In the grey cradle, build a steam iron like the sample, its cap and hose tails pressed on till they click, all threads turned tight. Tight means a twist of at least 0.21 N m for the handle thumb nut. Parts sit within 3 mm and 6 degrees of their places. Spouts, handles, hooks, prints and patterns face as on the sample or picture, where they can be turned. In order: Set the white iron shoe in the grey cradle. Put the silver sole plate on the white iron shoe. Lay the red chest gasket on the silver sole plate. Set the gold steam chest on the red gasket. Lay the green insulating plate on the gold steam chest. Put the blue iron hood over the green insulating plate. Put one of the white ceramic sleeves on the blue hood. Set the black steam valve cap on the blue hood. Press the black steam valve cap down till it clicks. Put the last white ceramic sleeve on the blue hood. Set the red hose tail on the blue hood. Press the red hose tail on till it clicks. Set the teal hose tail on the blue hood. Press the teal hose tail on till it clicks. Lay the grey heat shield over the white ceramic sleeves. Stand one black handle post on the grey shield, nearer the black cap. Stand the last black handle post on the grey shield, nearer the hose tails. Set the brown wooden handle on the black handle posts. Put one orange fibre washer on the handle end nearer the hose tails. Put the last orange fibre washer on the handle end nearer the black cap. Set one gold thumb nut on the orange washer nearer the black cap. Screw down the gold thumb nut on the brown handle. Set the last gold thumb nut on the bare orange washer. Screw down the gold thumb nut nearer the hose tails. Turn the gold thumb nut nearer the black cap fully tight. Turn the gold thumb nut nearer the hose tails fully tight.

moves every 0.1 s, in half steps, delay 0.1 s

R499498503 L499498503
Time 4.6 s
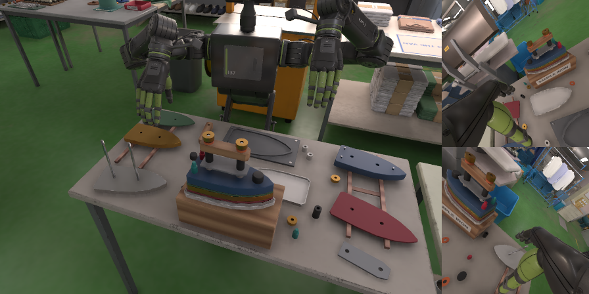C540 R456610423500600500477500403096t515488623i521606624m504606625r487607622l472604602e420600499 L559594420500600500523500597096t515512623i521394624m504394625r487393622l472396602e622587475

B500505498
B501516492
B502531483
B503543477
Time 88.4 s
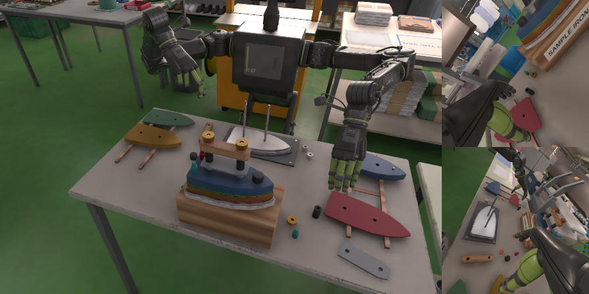C540 R472611459503600502572499431096t515489623i524605624m506605625r490540566l478539559e432615522 L578639386510599489551504586088t515505624i521401625m504401625r488401622l472402606e640594467

hold
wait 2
Lt500509498i500490498m500490499r500490499l500491495
Lt500518493i500482492m500481493r500483494l500485491
Lt497517493r500485494
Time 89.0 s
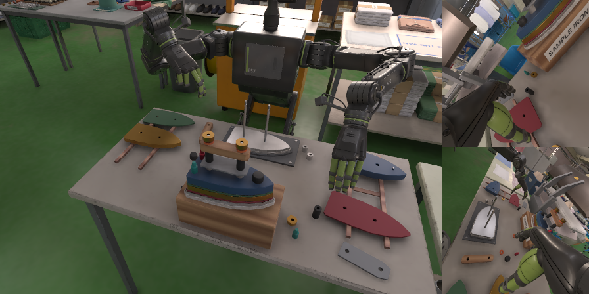C540 R472611459503600502572499431096t515489623i524605624m506605625r490540566l478539559e432615522 L578639386510599489551504586096t515509623i521395624m504396625r487395621l472398603e640594467

Lt498510494m500491495r500490495
Lt500504498r500496498l499495496
Lt502501499
hold
hold
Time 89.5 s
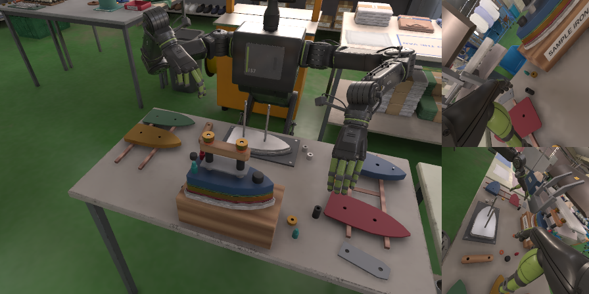C540 R472611459503600502572499431096t515489623i524605624m506605625r490540566l478539559e432615522 L578639386510599489551504586096t515523617i521384617m504383618r487382615l472387596e640594467

hold
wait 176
L508504493500498500500
L519514482500494500500
L533526469500492500500
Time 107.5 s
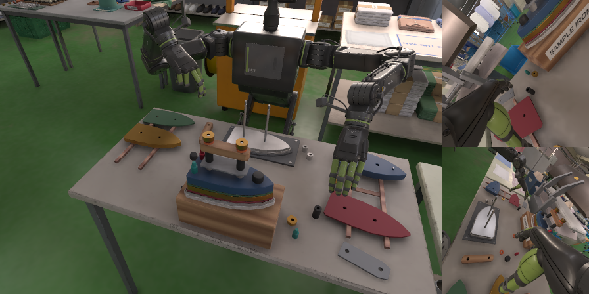C540 R472611459503600502572499431096t515489623i524605624m506605625r490540566l478539559e432615522 L580640385510599490550504587096t515523617i521384617m504383618r487382615l472387596e640594467

L545536458502488499500
L549540453502486499500
L546538457499488498500
L535528468499492498500
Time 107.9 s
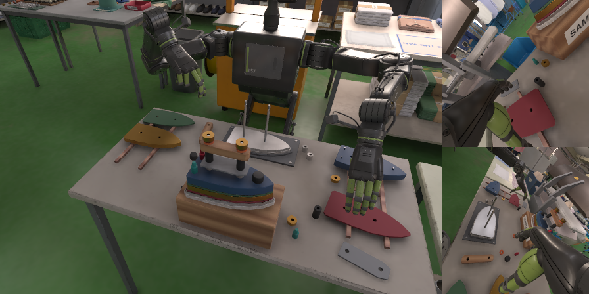C540 R472611459503600502572499430096t515489623i524605624m506605625r490540566l478539559e432615522 L589648376511599492542503591096t515523617i521384617m504383618r487382615l472387596e639598465

L523516480499494498500
L511506491
L505502497
hold
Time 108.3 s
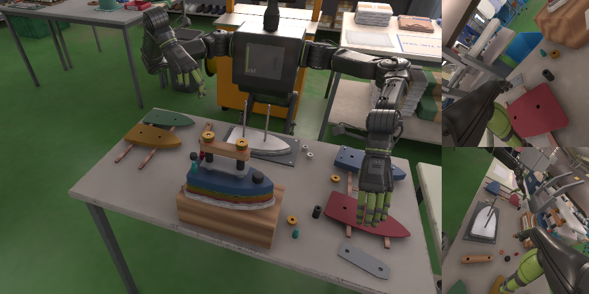C540 R472611459503600502572499431096t515489623i524605624m506605625r490540566l478539559e432615522 L593652372512599492539503592096t515523617i521384617m504383618r487382615l472387596e637601463

hold
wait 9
L499498503m500500501r500501501l500501500
L499510503t500498501i500499500m501500500r500502501
L499524503t500494503i500502501m500501501e495502496
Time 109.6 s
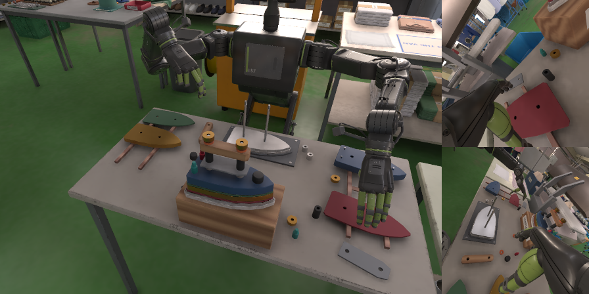C540 R472611459503600502572499431096t515489623i524605624m506605625r490540566l478539559e432615522 L593653371512599492539503592096t515523617i521384617m504383619r487383616l472388597e637601463

L499534503501498502500t500498501i500499500m500501500
L498536501t500495502i500503501m500503501
L499532503500500500500t500502499i500501501m500501501
L499522503t500499500i500502501
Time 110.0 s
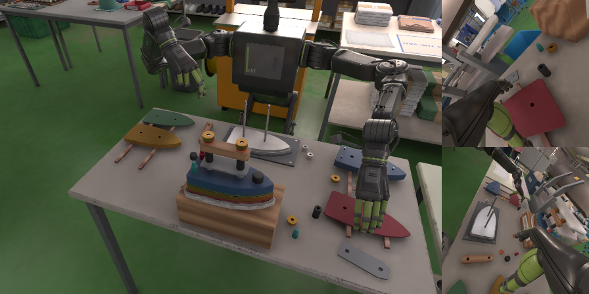C540 R472611459503600502572499431096t515489623i524605624m506605625r490540566l478539559e432615522 L593661371512599493538502592096t515518619i521385618m504385619r487384616l473390599e637603463

L499512503t500493503i500504502m500502501
L501506502t500502499i500500501m500501500
Li500499500m500499500
Lm500499500
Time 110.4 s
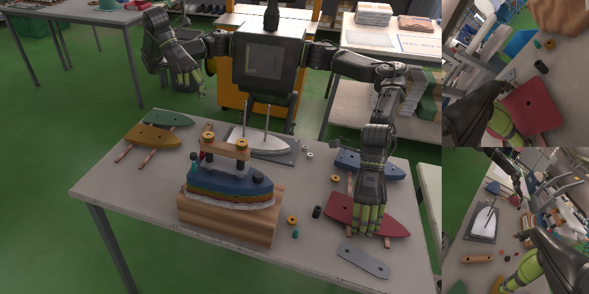C540 R472611459503600502572499431096t515489623i524605624m506605625r490540566l478539559e432615522 L594663371512599492538503592096t515517620i521386620m504386620r487384616l473390599e637604463

hold
hold
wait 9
Lt500495503i500507504m500506504r500505503l499508505
Lt500489506i500513506m500513505r500511505l499509506
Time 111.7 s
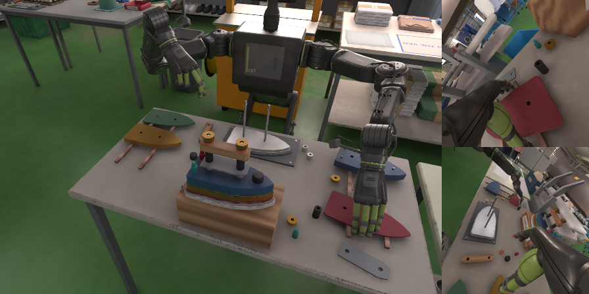C540 R472611459503600502572499431096t515489623i524605624m506605625r490540566l478539559e432615522 L594663371512599492538503592096t515521618i521385619m504385620r487384616l473390598e637604463

Li500513505m500513504r500511505
Lt500490504i500510503m500511502r500510503l500503502
Lt500498500i500498500m500498500r500504501l500499499
Lt500488502i500501501m500498500
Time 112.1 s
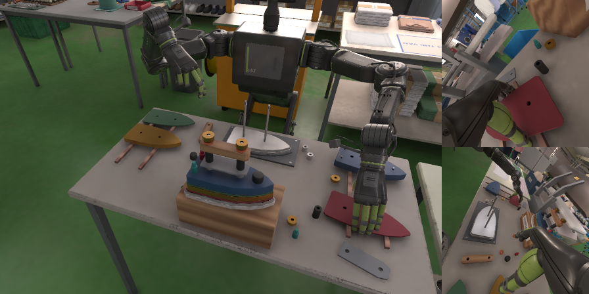C540 R472611459503600502572499431096t515489623i524605624m506605625r490540566l478539559e432615522 L594663371512599492538503592096t515515622i521397625m504397625r487396621l472400605e637604463

Lt500479503i500507502m500501500r500503501
L499498503t500479503i500512502m500505500
Lt499479504i500514504m500508502r500505501l500501501
Lt500479504i500514504m500507501
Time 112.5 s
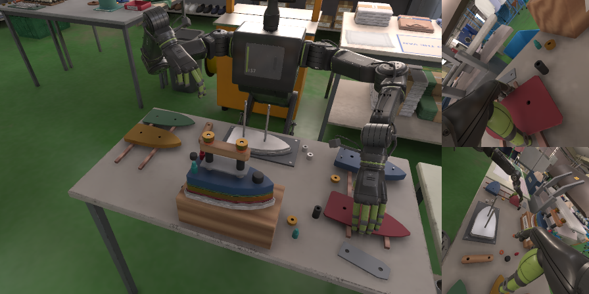C540 R472611459503600502572499431096t515489623i524605624m506605625r490540566l478539559e432615522 L593663371512599492538503592096t515511623i521395624m504395625r487396621l472398603e637604463

Lt500478504r501504501
Li500512503m500505500
hold
hold
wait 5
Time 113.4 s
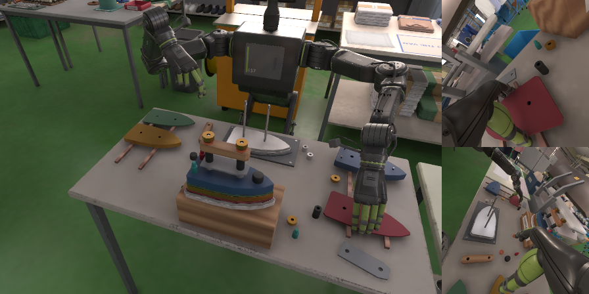C540 R472611459503600502572499431096t515489623i524605624m506605625r490540566l478539559e432615522 L593663371512599492538503592096t515512623i521396625m504396625r488397622l472400604e637604463

hold
L499492503500500500500
L499484503
L499478503
L499478503
L499484503t500478503i500512501m500509500l500505502
